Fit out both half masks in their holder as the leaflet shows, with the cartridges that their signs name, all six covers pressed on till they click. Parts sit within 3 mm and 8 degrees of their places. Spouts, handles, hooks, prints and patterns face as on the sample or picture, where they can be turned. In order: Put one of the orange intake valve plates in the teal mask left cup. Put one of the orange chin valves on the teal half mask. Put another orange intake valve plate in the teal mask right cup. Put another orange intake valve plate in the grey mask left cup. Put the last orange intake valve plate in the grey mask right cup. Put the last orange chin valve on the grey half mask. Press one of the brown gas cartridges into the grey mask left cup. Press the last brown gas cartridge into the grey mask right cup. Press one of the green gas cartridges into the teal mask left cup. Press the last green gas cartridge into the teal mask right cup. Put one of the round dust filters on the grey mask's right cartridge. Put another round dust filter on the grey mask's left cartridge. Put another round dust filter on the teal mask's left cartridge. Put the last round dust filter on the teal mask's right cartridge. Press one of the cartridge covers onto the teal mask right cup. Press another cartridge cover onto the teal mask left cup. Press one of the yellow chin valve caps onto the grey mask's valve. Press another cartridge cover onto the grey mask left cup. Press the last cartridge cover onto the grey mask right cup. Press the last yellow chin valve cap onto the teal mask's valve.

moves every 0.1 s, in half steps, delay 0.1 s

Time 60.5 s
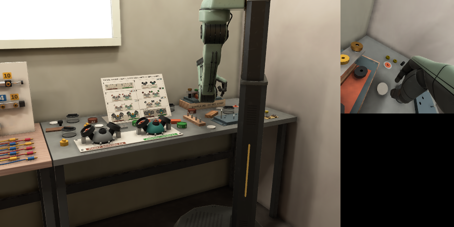C516 R587617779503600504598496520011t519535649i520578650m508552589r487549579e554596688

R537510521498508503500
R574520545496518505500
R589524554498520503500
R588528553499516502500
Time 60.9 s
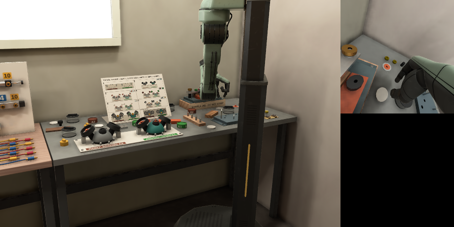C516 R595619784502600502599498514011t519535649i520578650m508552589r487549579e558592694

R583528550499512502500
R577528545499508502500
R565530538
R551530529503504500500
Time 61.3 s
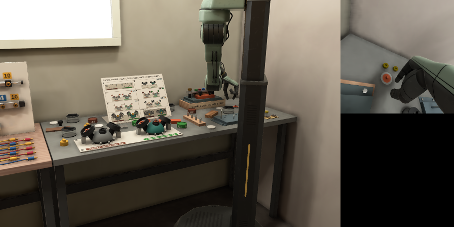C516 R611625794500600499600500505011t519535649i520578650m508552589r487549579e567581706

R537526521
R522520514
R511512506
hold
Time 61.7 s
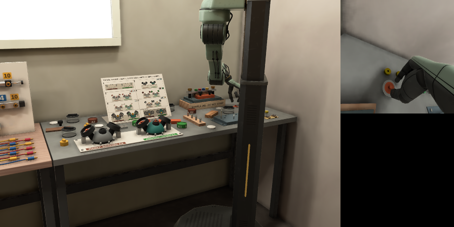C516 R622632800499600499600501503011t519535649i520578650m508552589r487549579e571574711

hold
hold
hold
hold
hold
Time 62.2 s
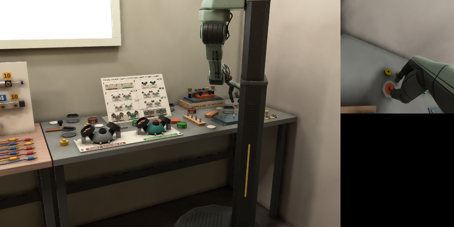C516 R622633800500600500600500503011t519535649i520578650m508552589r487549579e572575711

R498498499
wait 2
R500500500
R500502500
R500510500500498500500
